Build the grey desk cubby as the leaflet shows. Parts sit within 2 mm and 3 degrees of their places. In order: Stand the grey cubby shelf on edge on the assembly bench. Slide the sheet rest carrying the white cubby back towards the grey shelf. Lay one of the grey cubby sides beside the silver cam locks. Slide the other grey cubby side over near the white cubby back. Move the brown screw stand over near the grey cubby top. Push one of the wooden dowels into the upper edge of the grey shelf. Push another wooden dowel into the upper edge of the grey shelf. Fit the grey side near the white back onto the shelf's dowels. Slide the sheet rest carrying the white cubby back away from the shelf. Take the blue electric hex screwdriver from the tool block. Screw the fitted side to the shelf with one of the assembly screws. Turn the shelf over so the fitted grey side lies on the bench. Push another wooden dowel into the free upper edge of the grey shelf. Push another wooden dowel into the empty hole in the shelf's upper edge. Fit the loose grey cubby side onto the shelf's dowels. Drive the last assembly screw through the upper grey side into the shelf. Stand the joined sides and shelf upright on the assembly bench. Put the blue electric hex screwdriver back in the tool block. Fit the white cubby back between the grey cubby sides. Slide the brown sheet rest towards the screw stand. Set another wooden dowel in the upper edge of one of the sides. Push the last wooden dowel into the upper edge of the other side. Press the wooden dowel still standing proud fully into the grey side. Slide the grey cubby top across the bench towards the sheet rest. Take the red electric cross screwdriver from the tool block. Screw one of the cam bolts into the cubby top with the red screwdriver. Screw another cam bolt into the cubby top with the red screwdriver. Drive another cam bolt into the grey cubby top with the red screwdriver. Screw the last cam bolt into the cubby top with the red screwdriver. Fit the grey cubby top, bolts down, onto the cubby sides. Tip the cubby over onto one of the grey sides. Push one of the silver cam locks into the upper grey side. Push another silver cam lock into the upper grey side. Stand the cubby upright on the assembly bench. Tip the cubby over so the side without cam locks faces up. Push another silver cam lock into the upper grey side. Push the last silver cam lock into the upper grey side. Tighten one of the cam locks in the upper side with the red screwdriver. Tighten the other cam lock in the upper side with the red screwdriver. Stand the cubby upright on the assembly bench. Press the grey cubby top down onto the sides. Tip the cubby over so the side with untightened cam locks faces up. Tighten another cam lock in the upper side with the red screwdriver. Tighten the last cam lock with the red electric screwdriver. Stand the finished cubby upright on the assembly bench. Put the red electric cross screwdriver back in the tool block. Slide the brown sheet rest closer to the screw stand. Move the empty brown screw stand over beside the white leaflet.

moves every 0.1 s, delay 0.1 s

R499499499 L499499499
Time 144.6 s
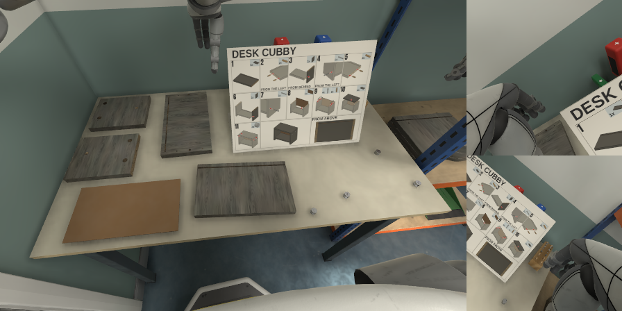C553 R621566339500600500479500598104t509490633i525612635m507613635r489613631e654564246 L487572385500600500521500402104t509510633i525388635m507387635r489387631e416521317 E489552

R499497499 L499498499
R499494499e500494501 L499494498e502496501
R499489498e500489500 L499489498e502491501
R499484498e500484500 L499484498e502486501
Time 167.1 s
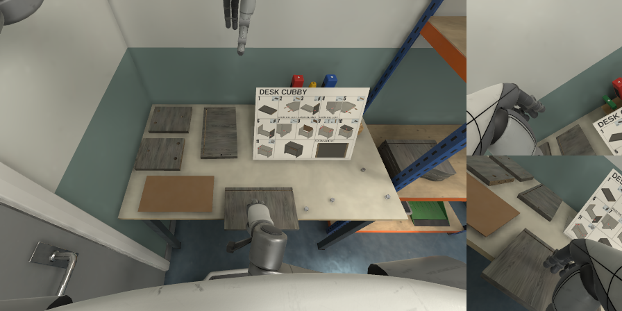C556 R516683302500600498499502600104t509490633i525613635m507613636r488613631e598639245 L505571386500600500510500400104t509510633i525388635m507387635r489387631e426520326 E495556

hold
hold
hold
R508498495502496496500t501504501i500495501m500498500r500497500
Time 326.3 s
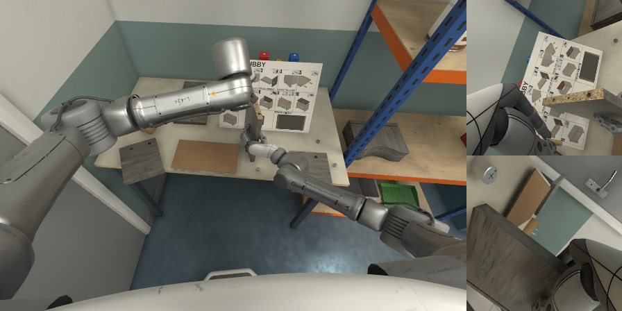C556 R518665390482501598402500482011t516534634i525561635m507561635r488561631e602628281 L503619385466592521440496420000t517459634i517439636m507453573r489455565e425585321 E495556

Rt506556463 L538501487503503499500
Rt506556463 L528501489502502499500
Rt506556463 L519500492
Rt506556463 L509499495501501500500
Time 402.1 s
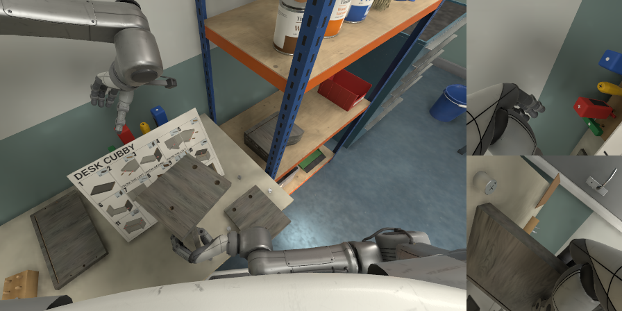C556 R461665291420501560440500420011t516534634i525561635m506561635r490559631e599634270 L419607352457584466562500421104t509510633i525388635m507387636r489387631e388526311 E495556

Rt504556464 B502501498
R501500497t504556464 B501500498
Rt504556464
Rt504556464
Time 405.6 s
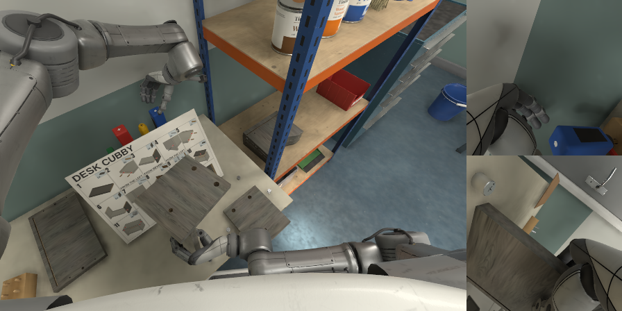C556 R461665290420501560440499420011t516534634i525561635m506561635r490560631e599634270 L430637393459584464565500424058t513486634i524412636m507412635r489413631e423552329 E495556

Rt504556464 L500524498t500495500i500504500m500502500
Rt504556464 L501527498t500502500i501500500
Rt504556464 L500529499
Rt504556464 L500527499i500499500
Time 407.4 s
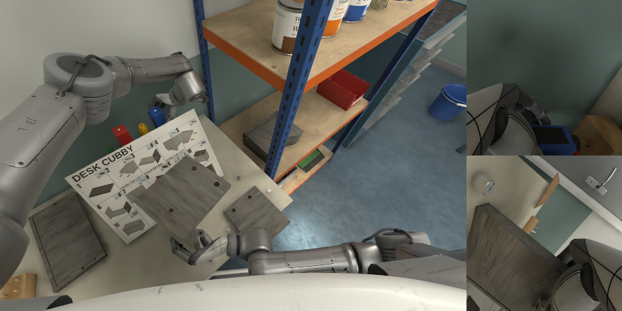C556 R461665290420501560440499420011t516534634i525561635m506561635r490560631e599634270 L430657393458584465565500424042t514479634i525421635m506422635r488421631e430566328 E495556

Rt504556464 Li500505500m500505500r500505500
Rt504556464 Li500505500m500500499r500505500
Rt504556465 Li500505500m500498500r500505500
Rt504556465 Lt501486498i500506499m500504499r500501500
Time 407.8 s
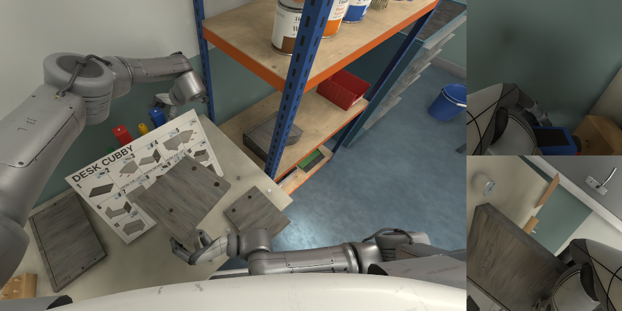C556 R461665290420501560440499420011t516534634i525561635m506561635r490560631e599634270 L430657393458584465565500424041t513482634i525426636m506424635r488426631e430566328 E495556

Rt504556464 Lt504462489i498518494m500512497r500505499
Rt504556464 Lt508443474i497529487m499518493r500508498
Rt504556464 Lt509440469i496534485m499518493r500510497
Rt504556465 Lt509440468i496535484m499520492
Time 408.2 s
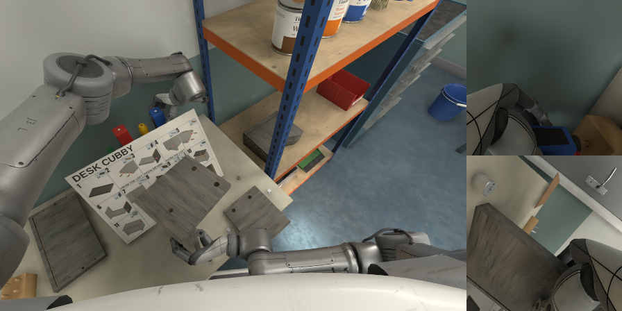C556 R461665290420501560440499420011t516534634i525561635m506561635r490560631e599634270 L430657393458584465565500424035t514478634i525427635m506426635r488426632e430566328 E495556

Rt504556465 Lt509441468r500510497
Rt504556464 Lt509440468
Rt504556464 Lt509440468
Rt504556464 Lt509440468
Rt504556465 Lt509440468
Rt504556465r499491496 Lt509440468
Rt504556464 L500497499t509440468
Rt504556464r500491496 L500487499t509440468
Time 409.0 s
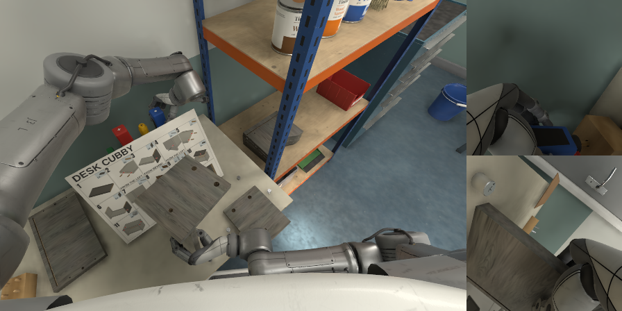C556 R461665290420501560440499420011t516534634i525561635m506561635r489559631e599634270 L430657393458584464565500424035t514478634i526427635m506427635r488426631e430566328 E495556

Rt504556465 L500475499501500500500t509440468
Rt504556465 L500466498t509440468
Rt504556465 L500463498t509440468
Rt504556464 L500463499t509440468
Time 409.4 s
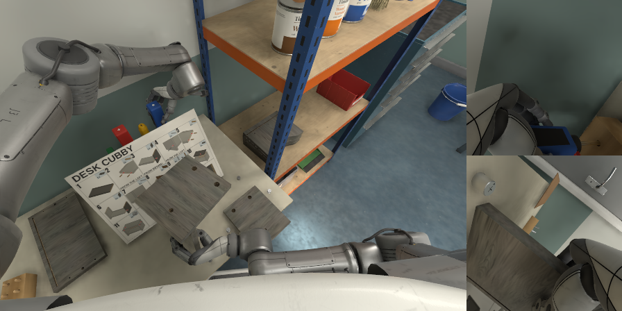C556 R461665290420501560440499420011t516534634i525561635m506561635r489559631e599634270 L430648393458584465565500424035t514478634i526427635m506427635r488426631e426560328 E495556

Rt504556464 L500463499t509440468i495535484
Rt504556465 L500458499t509440468
Rt504556465 L500452498t509440468
Rt504556465 L500448498t509440468r501510497
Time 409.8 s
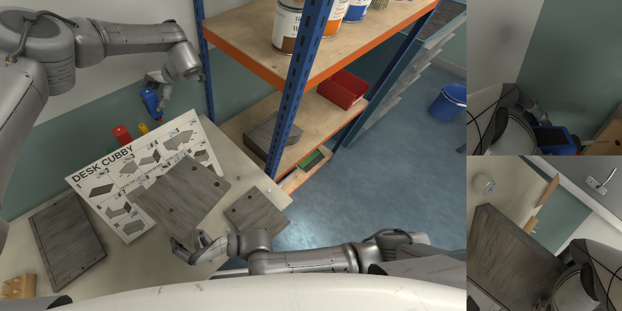C556 R461665290420501560440499420011t516534634i525561635m506561635r489559631e599634270 L430632393458584466565501424035t514478634i524427635m506427635r488427631e422549328 E495556

Rt504556464 L500447498t509440468
Rt504556464 L500446498t508440468
Rt504556465 L500446498t508440468
Rt504556465 L499446498t508440468e494476495
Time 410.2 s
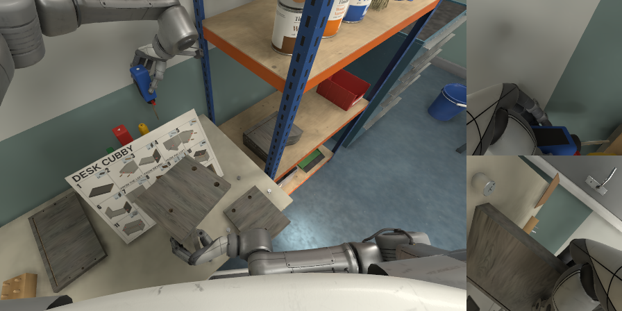C556 R461665290420501560440499420011t516534634i525561635m506561635r489559631e599634270 L430611393459584466565501424035t514478634i524427635m506427635r489427631e418536327 E495556

Rt504556465 L500447499t508440468e497477495
Rt504556464 L500451498t508440468
Rt504556465m500487494 L500455498t508440468
Rt504556465 L501462498t508440468
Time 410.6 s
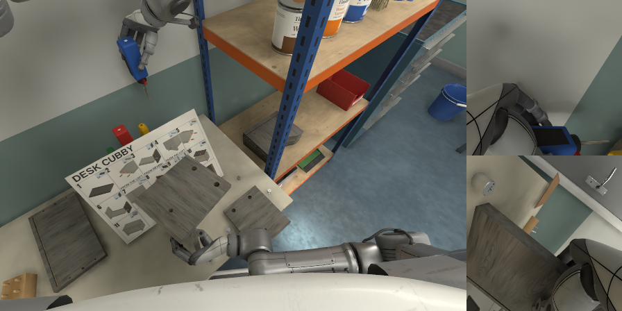C556 R461665290420501560440499420011t516534634i525561635m506561635r489559631e599634270 L430591393459584465565500424035t514478634i524427635m506427635r489427631e415524325 E495556

Rt504556465 L501470499t508440468
Rt504556464 L500482498t508440468
Rt504556464 Lt508440468
Rt504556465 Lt508440468
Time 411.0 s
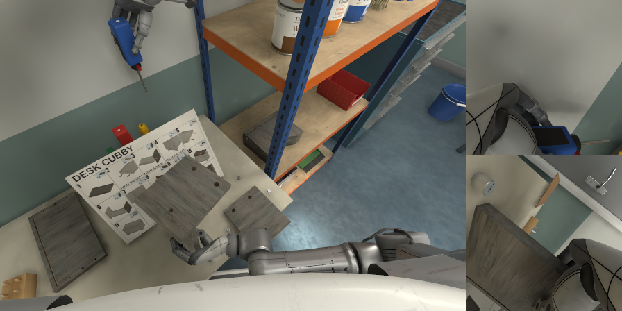C556 R461665290420501560440499420011t516534634i525561635m508561635r489559631e599634270 L430581393459584465565500424035t514478634i524427635m506427635r489427631e415518323 E495556

Rt504556465 L500499499t508440468
Rt504556465 Lt508440468
R500500500t504556464 Lt508440468r500510497 B500500501
R501500501t504556464 Lt508440468 B499500502
R501500502501501499500t504556465 Lt508440468 B498499504
R502500502t504556465 Lt508440468 B497499505
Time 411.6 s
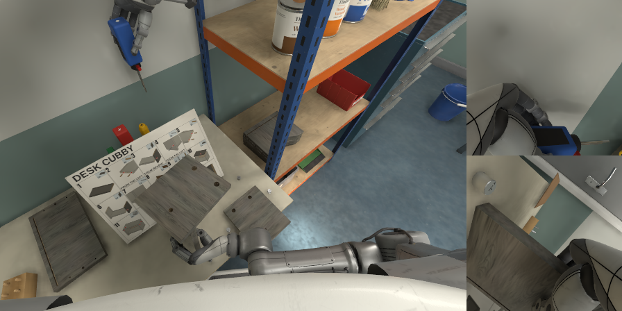C556 R461665291420501560440499420011t516534634i525561635m508561635r489560631e599634270 L430581393459584465565500424035t514478634i524427635m506427635r489427631e415518323 E495556

R502499503501502500500t504556465 Lt508440468 B497499507
R503499505501502500500t504556464 Lt508440468 B496499508
R503499506500502500500t504556464 Lt507441468 B495498510
R504499508500502499500t504556464 Lt507441468 B494498512
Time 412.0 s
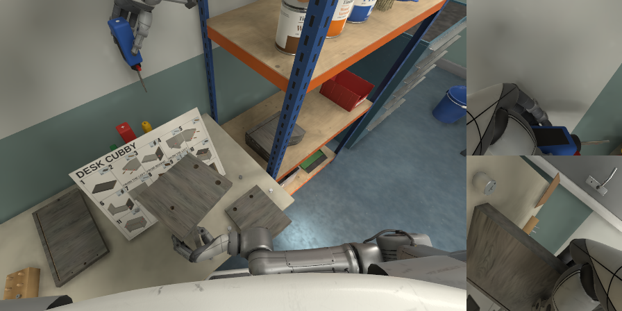C556 R462665292421500562438499421011t516534634i525561635m508561635r489560631e599634269 L430581393459584465565500424035t514478634i524427635m506427635r489427631e415518323 E495556

R505500508501503499500t504556465r500491496 Lt507441468 B493498513
R505500508501503500500t504556465 Lt507440468 B493498514
R505500509500504500500t504556464 Lt507441468 B492498516
R506499511500504499500t504556464 Lt507441468 B492498517
